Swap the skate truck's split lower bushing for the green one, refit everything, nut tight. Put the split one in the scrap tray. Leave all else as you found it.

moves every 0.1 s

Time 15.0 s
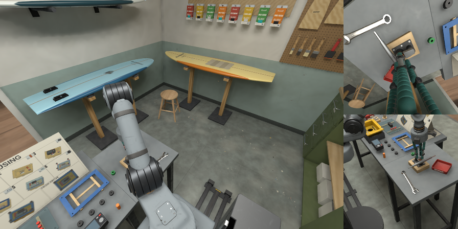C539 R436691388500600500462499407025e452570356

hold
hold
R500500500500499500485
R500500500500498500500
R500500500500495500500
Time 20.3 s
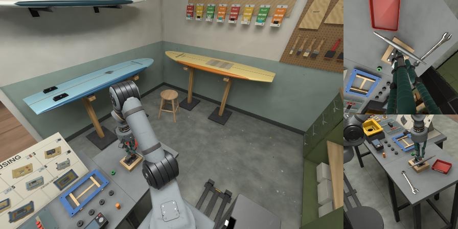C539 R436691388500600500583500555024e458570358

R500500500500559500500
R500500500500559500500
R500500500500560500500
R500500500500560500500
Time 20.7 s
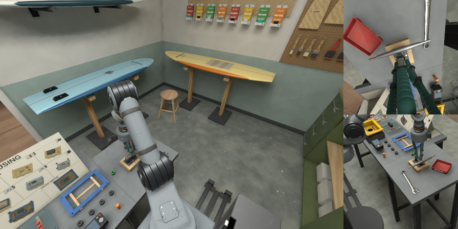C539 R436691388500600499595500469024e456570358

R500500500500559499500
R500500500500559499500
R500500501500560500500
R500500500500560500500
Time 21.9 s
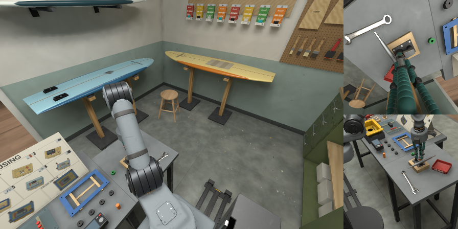C540 R436691388500600500462500407024e452570356

R500499500500494500500
R501500500500491500500
R500500500500483500500
R500500500500472500500
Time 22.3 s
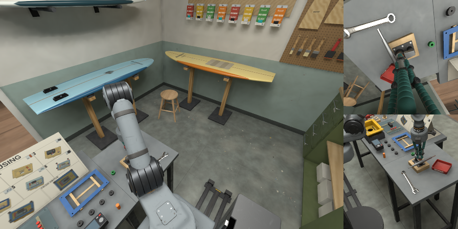C539 R436691388500600500477500403016e453570356

R500500500500458500500
R500500500500447500500
R500500500500442501500
R500500500500441501500
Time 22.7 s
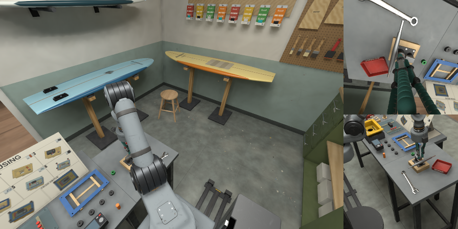C539 R436691388500600500548500413016e454570357

R500500500500440500500
R500500500500440500500
R500500500500441500500
R500500500500441500500e507501502
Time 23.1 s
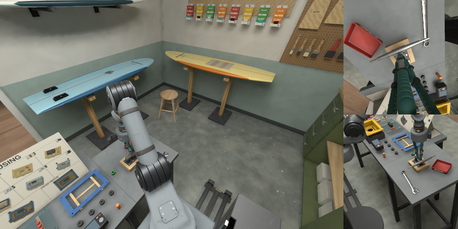C539 R436690388500600500599500483016e455570357

R500500500500440500500
R500500500500440500500
R500500500500441500500
R500500499500441500500
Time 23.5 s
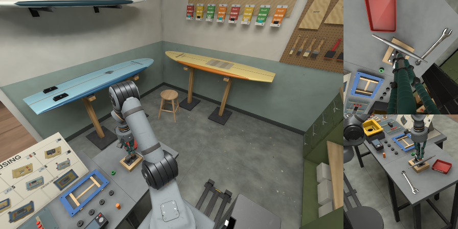C539 R436690388500600500575500566016e458570358

R500500499500441500500
R500500499500440500500
R500500499500440500500
R500500499500440500500
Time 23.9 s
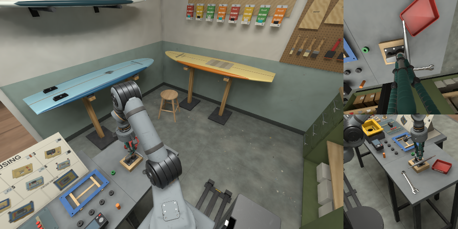C540 R436690388500600500495500600016e459571358

R500500499500441500500
R500500499500441500500
R500500499500441500500
R500500499500440500500
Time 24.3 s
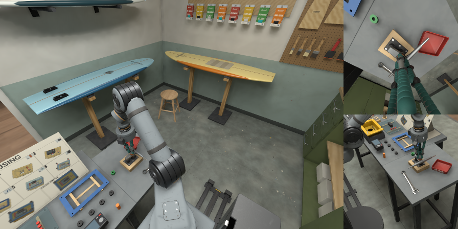C540 R436690388500600500419500559016e461572358

R500500499500440500500
R500500499500445500500
R500500499500466500500
R500500499500487500500
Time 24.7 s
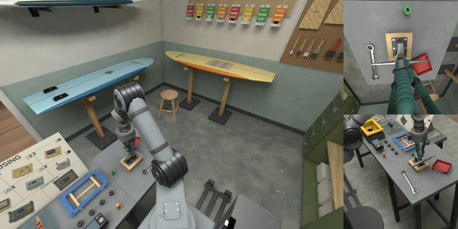C540 R436690388500600500401500489016e461572358

hold
hold
R500500499500502500510
R500500499500503500508
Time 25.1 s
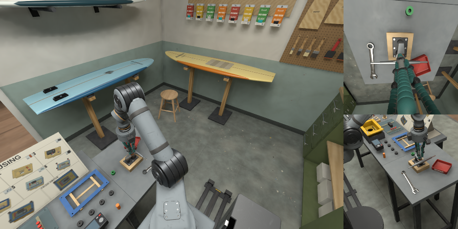C540 R436690388500600500401500487017e461572358

R500500499500506500500
R500499501500510500500
R500500501500518500500
R500500501500528500500
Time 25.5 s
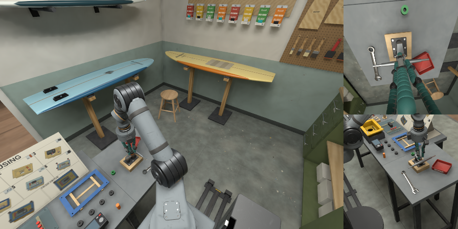C539 R436690388500600500400500503024e461572358

R500500500500541500500
R500500500500553500500
R500500500500559500500
R500500500500560500500
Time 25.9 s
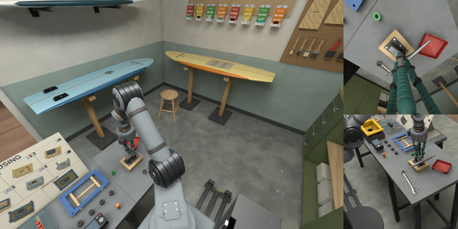C539 R436690388500600500428500569024e460571358

R500500500500559500500
R500500500500559500500
R500500500500560500500
R500500500500560500500e500500500
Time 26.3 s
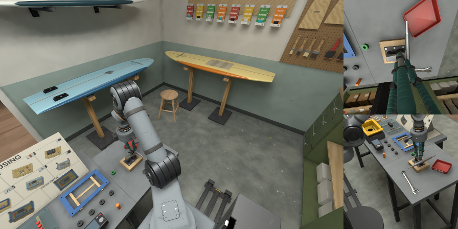C539 R436690388500600500509500600024e459570358

R500500500500560500500
R500500500500560500500
R499500500500559500500
R499500500500559500500
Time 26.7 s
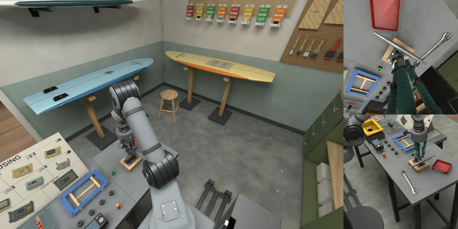C539 R436690388500600500583500555024e458570358

R500500500500560500500
R501500500500560500500
R500500500500559500500
R500500500500559500500
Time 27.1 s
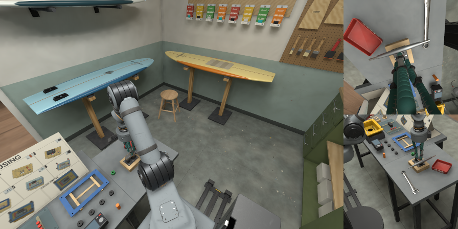C539 R436690388500600500595500469024e456570358

R500500500500559500500
R500500500500559500500
R500500500500560499500
R500500500500560499500
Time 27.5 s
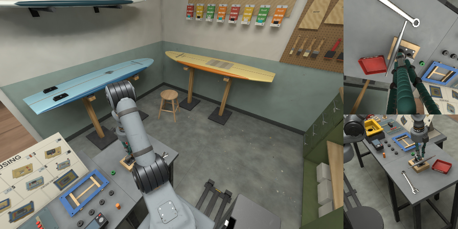C539 R436690388500600500536500407024e454570357

R500500500500559500500
R500500500500555500500
R500500500500535499500
hold
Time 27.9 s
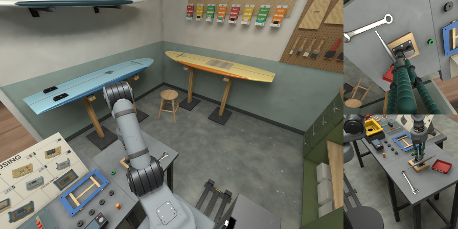C539 R436690388500600500463500407024e453570356

hold
R500499501500500500500
hold
R500500500
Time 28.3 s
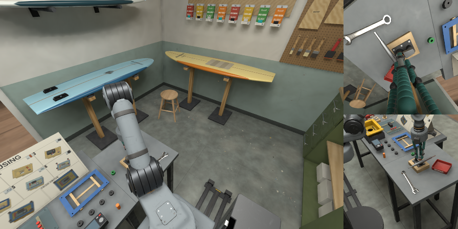C539 R436690388500600500461500408024e452570356

R500501500500499500485
R500500500500498500500
R500500500500497500500
R500500500500495500500
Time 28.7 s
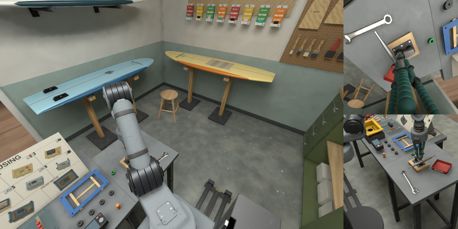C540 R436690388500600500464500407017e453570356

R500500500500491500500
R500500500500483500500
R500499500500472500500
R500499500500458500500
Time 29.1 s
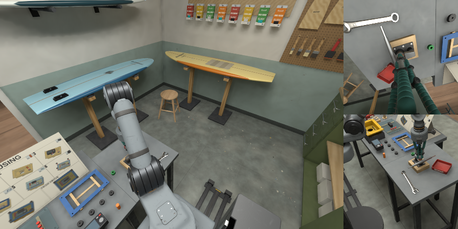C540 R436690388500600500489500401016e453570356

R500499500500447501500
R500499500500442501500
R500499500500441500500
R500499500500440500500
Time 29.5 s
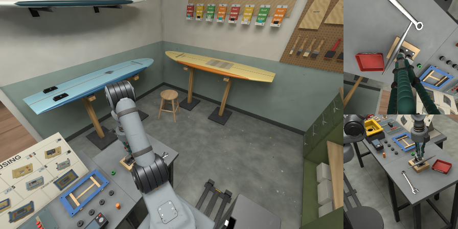C540 R436690388501600500567499425016e454570357

R500499500500440501500
R500499500500441501500
R500499500500441500500e508501502
R500499500500441500500
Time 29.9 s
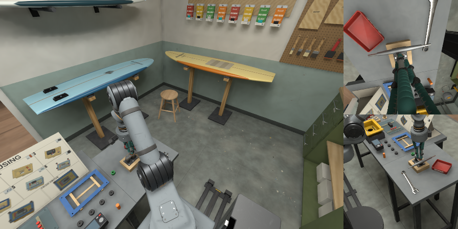C539 R436690388501600500600499505016e457570358

R500499500500440501500
R500499500500440501500
R500499499500441500500
R500499499500441500500
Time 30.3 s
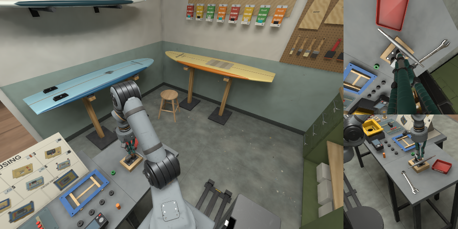C540 R436690388500600500558500581016e459571358

R500499499500440500500
R500499499501440500500
R500499499501441500500
R500499499500441500500
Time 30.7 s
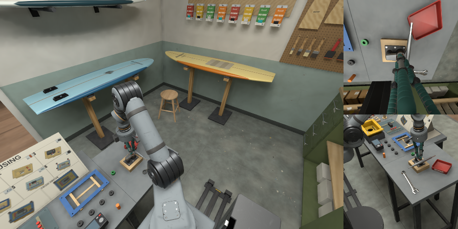C540 R436690388500600501473499596016e460571358

R500499499500440500500
R500499499500440500500
R500499499500441500500
R500499499500441500500
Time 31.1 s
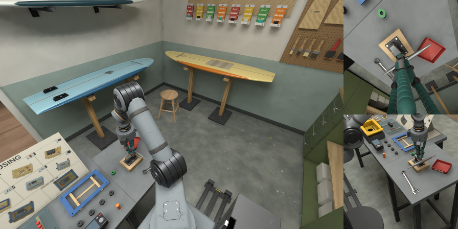C540 R436690388500600500408500539016e461572358

R500499499500444500500
R500500499500465500500
R500500499500488500500
R500500499500498500500
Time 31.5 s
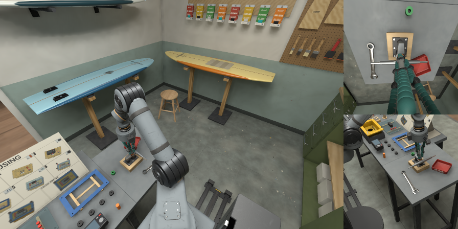C540 R436690388500600500401500487016e462572358

hold
R500500499500501500510
R500500499500502500508
R500500499500503500500
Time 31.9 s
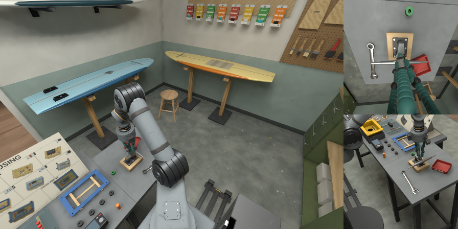C539 R436690388500600500401500487021e462572358

R500500500500505500500
R500500501500509500500
R500500500500518500500
R500500500500528500500
